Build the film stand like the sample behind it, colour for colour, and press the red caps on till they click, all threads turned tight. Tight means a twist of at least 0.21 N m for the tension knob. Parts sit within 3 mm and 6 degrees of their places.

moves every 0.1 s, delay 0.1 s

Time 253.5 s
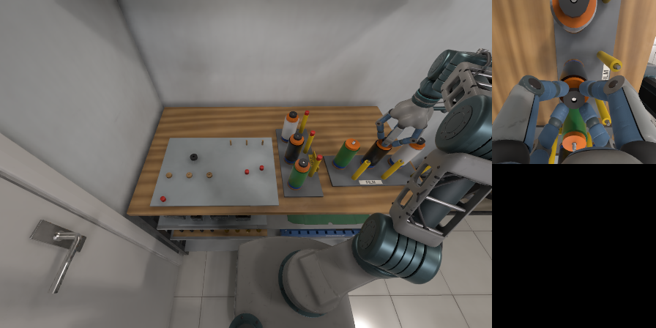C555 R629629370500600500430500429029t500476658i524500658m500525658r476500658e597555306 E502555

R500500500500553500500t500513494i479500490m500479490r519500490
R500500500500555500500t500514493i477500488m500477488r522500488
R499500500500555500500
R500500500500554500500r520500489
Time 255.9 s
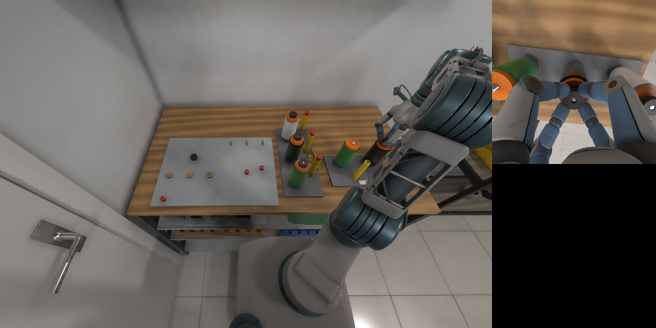C555 R629630370500600500574500433025t500478656i522500657m500522657r478500657e587551313 E502555

R500500500500554500500
R500500500500551500500
R500500500500533500500
hold
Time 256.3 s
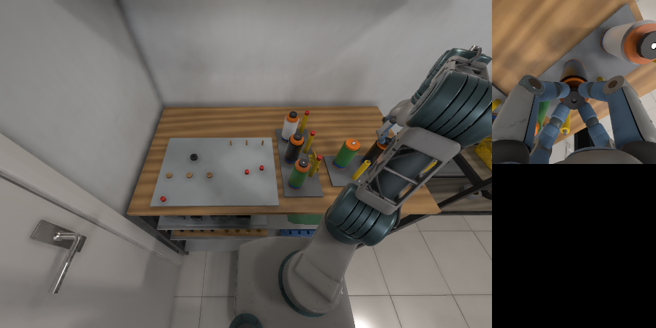C555 R629630370500600500505500400025t500478656i522500657m500522657r478500657e585551314 E502555

Rt500511495i481500490m499481490r517500491
Rt500508497i484500493m499485493r514500494
R500499500500500500500m499485493
Rt500504498i492500496m499492496r507500497
R500500500500498500500t500501500i500500499m500499500r501500500
R500500500500497500500t500498500i502500500m500502500r498500500
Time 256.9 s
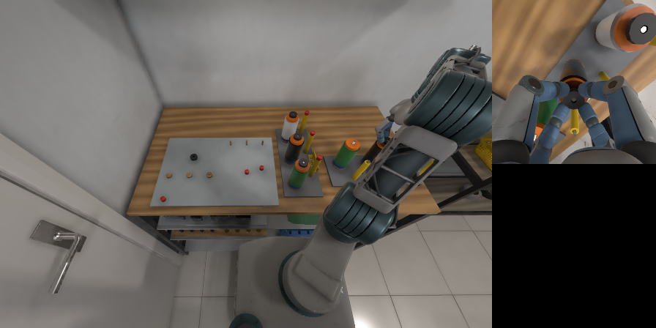C555 R629630370500600500494500400026t500478657i522500657m500522657r477500657e584551315 E502555

Rt500496500i504500500m500504500r496500500
R500500500500487500500t500494500i507500500m500506500r494500500
R500500500500466500500t500494500m500506500r494500500
R500500500500451500500r496500500
